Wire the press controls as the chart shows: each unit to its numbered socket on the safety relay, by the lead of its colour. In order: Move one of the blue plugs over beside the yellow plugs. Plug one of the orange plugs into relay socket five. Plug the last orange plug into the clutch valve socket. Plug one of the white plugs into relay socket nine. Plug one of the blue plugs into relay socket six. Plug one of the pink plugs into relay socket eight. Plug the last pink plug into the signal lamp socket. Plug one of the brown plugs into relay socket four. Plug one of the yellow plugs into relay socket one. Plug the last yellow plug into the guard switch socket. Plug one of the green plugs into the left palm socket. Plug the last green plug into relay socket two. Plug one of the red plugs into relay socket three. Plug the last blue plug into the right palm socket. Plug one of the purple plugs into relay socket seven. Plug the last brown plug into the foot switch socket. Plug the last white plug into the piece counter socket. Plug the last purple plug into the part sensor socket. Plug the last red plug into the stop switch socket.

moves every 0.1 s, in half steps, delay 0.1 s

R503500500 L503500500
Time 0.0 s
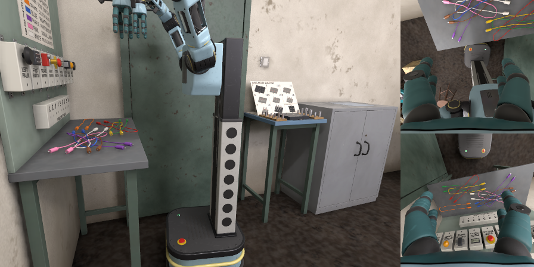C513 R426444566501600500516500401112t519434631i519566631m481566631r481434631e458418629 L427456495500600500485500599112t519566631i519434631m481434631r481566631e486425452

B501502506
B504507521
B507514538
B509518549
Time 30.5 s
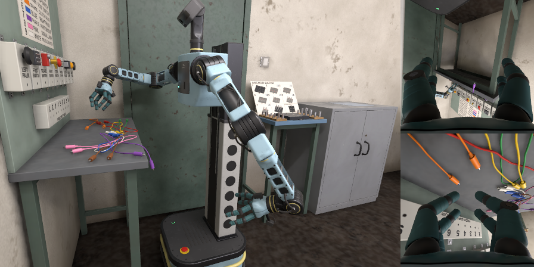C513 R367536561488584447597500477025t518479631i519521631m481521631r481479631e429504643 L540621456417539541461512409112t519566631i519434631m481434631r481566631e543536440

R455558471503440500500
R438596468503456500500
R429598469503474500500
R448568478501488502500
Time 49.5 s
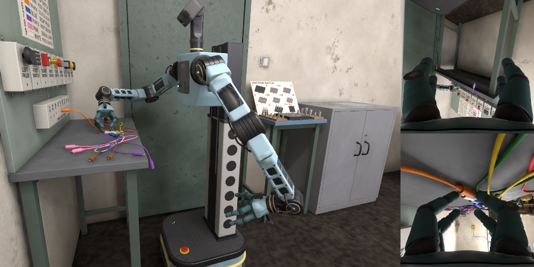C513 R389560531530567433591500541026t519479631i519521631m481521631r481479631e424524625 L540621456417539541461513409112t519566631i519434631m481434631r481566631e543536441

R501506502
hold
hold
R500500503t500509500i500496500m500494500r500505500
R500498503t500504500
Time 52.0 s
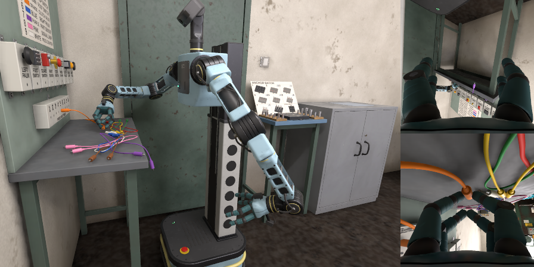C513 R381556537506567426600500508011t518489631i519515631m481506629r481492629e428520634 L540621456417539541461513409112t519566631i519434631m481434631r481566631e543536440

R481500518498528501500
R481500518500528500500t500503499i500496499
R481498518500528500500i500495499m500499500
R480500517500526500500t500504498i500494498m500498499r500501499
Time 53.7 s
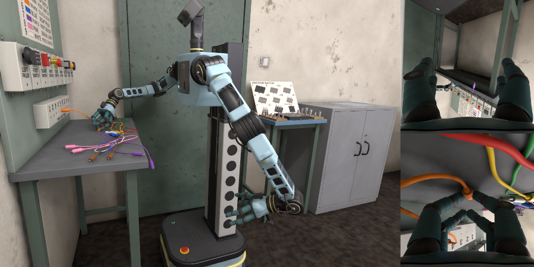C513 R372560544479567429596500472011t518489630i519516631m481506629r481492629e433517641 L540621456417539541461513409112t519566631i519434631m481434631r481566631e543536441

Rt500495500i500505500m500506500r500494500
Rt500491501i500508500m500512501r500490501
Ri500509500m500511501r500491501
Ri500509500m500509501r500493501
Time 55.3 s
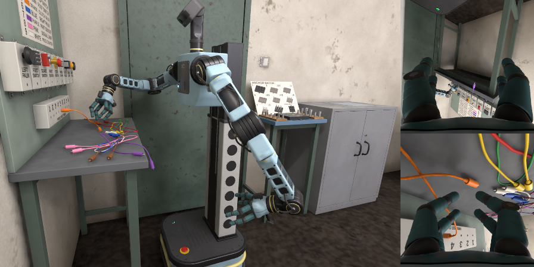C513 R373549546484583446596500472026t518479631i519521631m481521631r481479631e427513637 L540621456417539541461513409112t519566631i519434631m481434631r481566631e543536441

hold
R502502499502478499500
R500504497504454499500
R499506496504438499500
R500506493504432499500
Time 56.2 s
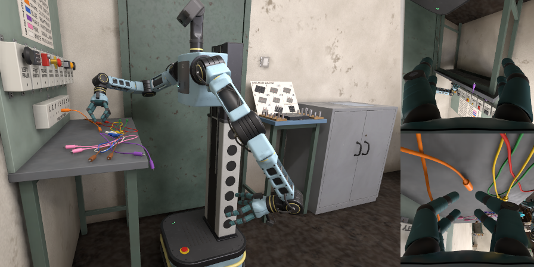C513 R374551544514585448597499525026t518479631i519521631m481521631r481479631e420516626 L540621456417539541461513409112t519566631i519434631m481434631r481566631e543536441

hold
R501500502
hold
R501502502497500500500
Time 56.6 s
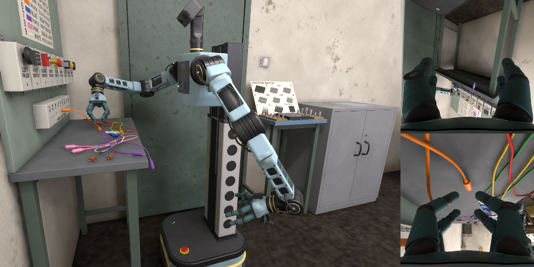C513 R374551544519585451594499534026t518479631i519521631m481521631r481479631e418516624 L540621456417539541461513409112t519566631i519434631m481434631r481566631e543536441

R503510498487500495500
R504520495474498491500
R505526494466498490500
R504528495466500490500
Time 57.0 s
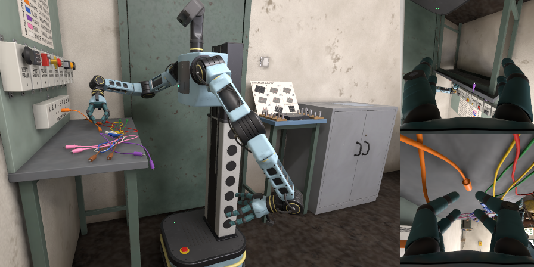C513 R374553543522579443594499535026t518479631i519521631m481521631r481479631e419517624 L540621456417539541461513409112t519566631i519434631m481434631r481566631e543536441

R505528497471500491500
R503526498481500494500
R502524499489500498500
R502522499
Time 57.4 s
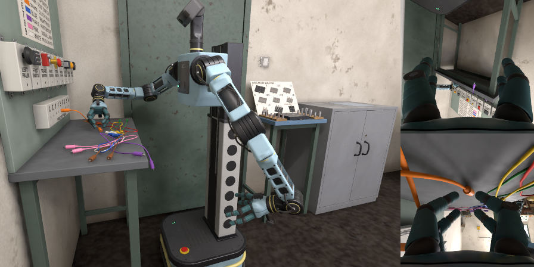C513 R375558542526568431594500535026t518479631i519521631m481521631r481479631e422522625 L540621456417539541461513409112t519566631i519434631m481434631r481566631e543536441

R503514500
hold
hold
hold
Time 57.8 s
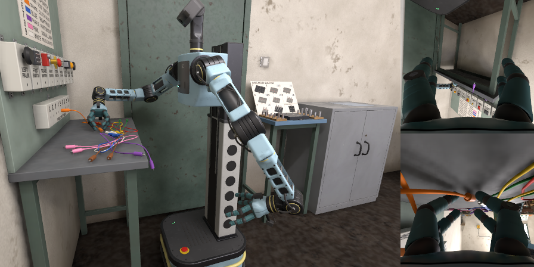C513 R375560542526567430594501535026t518479631i519521631m481521631r481479631e423523624 L540621456417539541461513409112t519566631i519434631m481434631r481566631e543536441

hold
hold
hold
R502498499
hold
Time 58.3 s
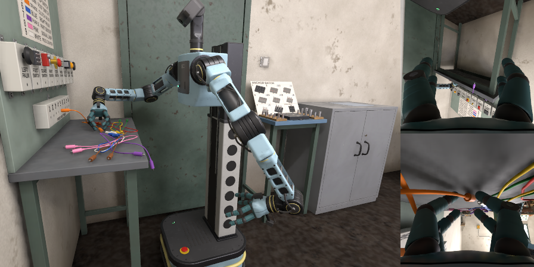C513 R375560542526567430594501535026t518479631i519521631m481521631r481479631e423523624 L540621456417539541461513409112t519566631i519434631m481434631r481566631e543536441

hold
hold
R503500498500496500500t500505500i500494500m500494500r500505500
R507500495500492500500t500504500i500497499m500497499r500503500e493494493
R508500494500490500500t500510497i500484494m500484494r500515495
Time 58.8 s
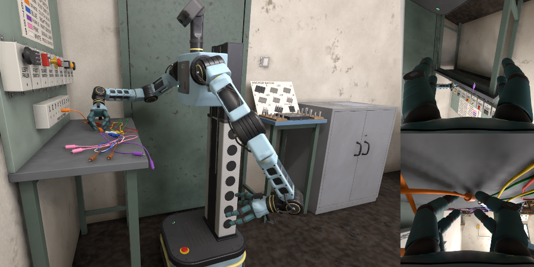C513 R375560541526567430593501536025t518480631i519520631m481520631r481480631e423523624 L540621456417539541461513409112t519566631i519434631m481434631r481566631e543536441

R508498494500490500500t500504500i500496500m500496500r500504500
R506500498500492500500t500503501r500503501
Rt500496502i500506503m500501503r500499503
R503500500i500505501m500499501r500501501
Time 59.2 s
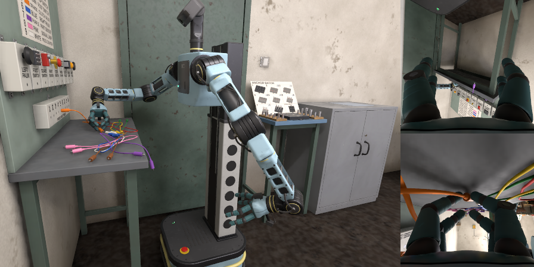C513 R376560540530567432591500541012t518486631i519514630m481512630r481487630e421523622 L540621456417539541461513409112t519566631i519434631m481434631r481566631e543536441

R503500500t500506498i500493498m500494498r500506498
Rt500518492i500476489m500479489r500521489
R501500502t500505500i500495501m500499501r500501501
Rt500499500i500499500m500500501r500500501
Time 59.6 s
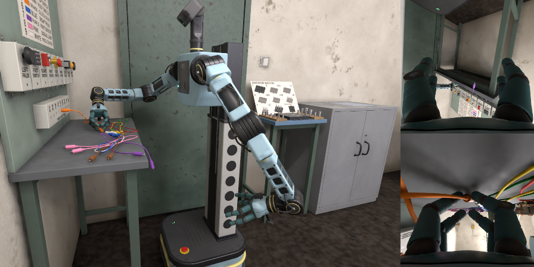C513 R376560540531567432591500542005t518490629i519511629m481507629r481493629e421523622 L540621456417539541461513409112t519566631i519434631m481434631r481566631e543536441

R501498502t500505498i500490495m500487494r500513494
R501482502t500498501i500502501m500502501r500498501
R501462502500502500500t500505498i500492497m500492496r500509496
R500438503500508500500t500510495i500484492m500483490r500518490
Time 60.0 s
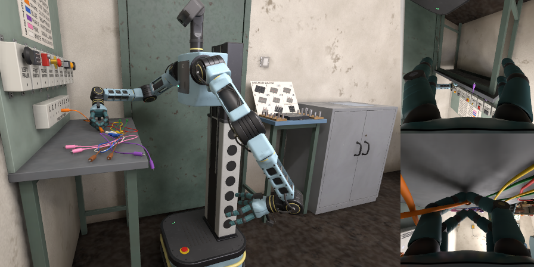C513 R376560540531567432591500542000t518492629i519505628m481506629r481494629e421523622 L540621456417539541461513409112t519566631i519434631m481434631r481566631e543536441

R496420508500518500500t500512494i500482490m500480489r500520489
R490396517499534498500t500507497i500489495m500486493r500514493
R484378526497552500500t500496503i500507503m500505502r500495502
R480372531497564500500i500507503e530444574
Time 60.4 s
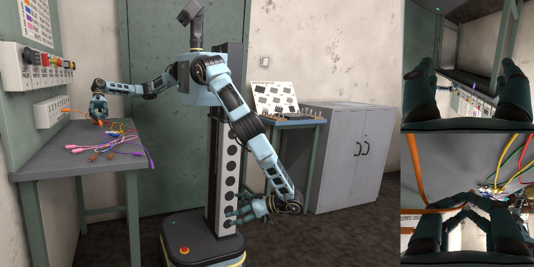C513 R375547541523567430595500532000t518493628i519503628m481505629r481495629e422519627 L540621456417539541461513409112t519566631i519434631m481434631r481566631e543536441

R478378535497570500500e534438572
R475394537494574499500e536436565
R473412541494576499500
R470428544496578501500
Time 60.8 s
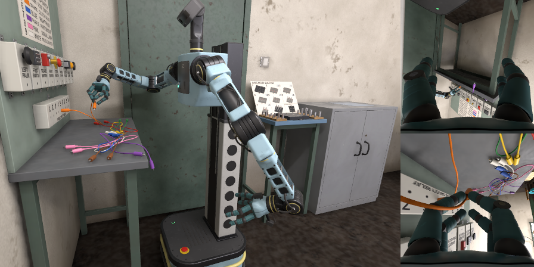C513 R370525547492567426599501490003t518490631i519509631m481510631r481490631e427508639 L540621456417539541461512409112t519566631i519434631m481434631r481566631e543536441

R468438545496580501500
R465446544496582501500
R462450544496582501500
R457454540497578500500
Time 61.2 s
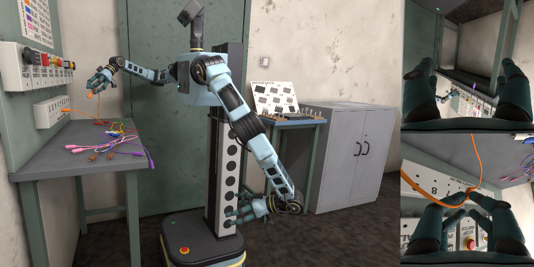C513 R363513555457565438583501444004t518490631i519510631m481510631r481490631e433499647 L540621456417539541461512409112t519566631i519434631m481434631r481566631e543536441

R452458539498574501500
R443466533498562501500
R436474528498550501500
R435482522498536501500
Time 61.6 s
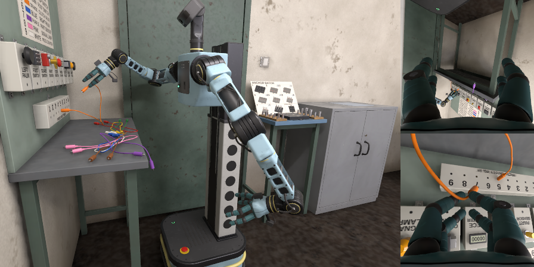C513 R354506563434564461550500414005t518490631i519510631m481510631r481490631e429500643 L540621456417539541461513409112t519566631i519434631m481434631r481566631e543536441

R438490517500526500500
R450496513501516502500
R466498507501510502500
R483500504
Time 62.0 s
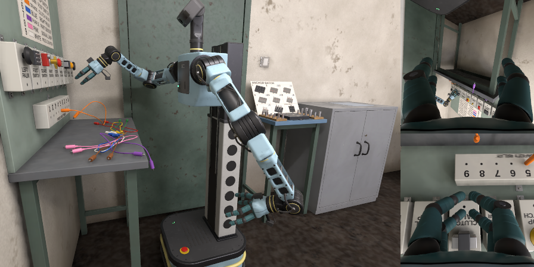C513 R343503566428564473534499406005t518490631i519510631m481510631r481490631e422502636 L540621456417539541461513409112t519566631i519434631m481434631r481566631e543536441

R494500502
hold
hold
hold
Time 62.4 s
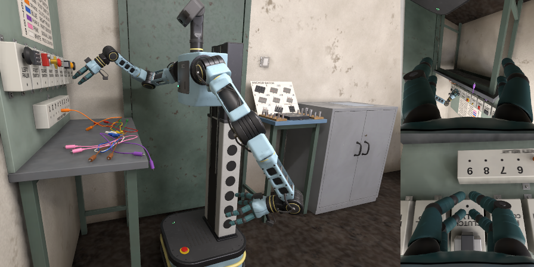C513 R340503567427564475532500405005t518490631i519510631m481510631r481490631e421503635 L540621456417539541461513409112t519566631i519434631m481434631r481566631e543536441

hold
hold
hold
hold
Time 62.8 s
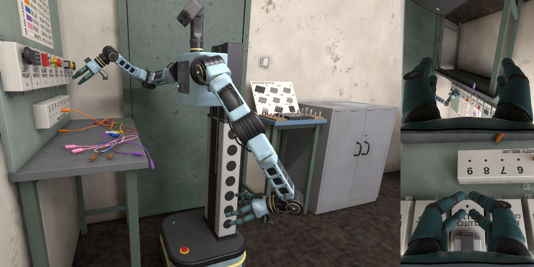C513 R340503567427564475532500405005t518490631i519510631m481510631r481490631e421503635 L540621456417539541461513409112t519566631i519434631m481434631r481566631e543536441

hold
hold
hold
R523470508502500496500t500498500i500503500m500503500r500497500
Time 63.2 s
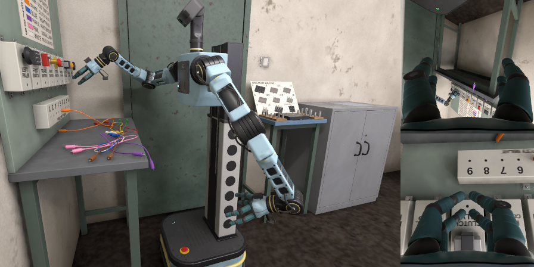C513 R340503567427564475532500405005t518490631i519510631m481510631r481490631e421503635 L540621456417539541461513409112t519566631i519434631m481434631r481566631e543536441

R543440516501500492500t500489500i500511500m500511500r500489500
R558420520504498488500
R558420520504498488500
R542444514
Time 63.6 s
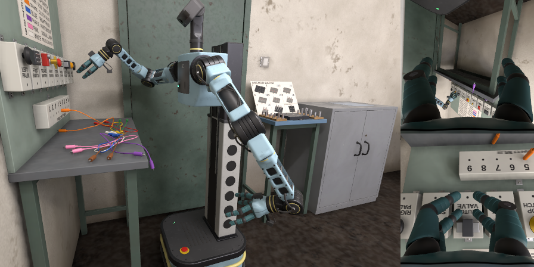C513 R347494569430568476532500405022t518480631i519519631m481519631r481481631e421500635 L540621456417539541461513409112t519566631i519434631m481434631r481566631e543536441

hold
R507492503
hold
hold
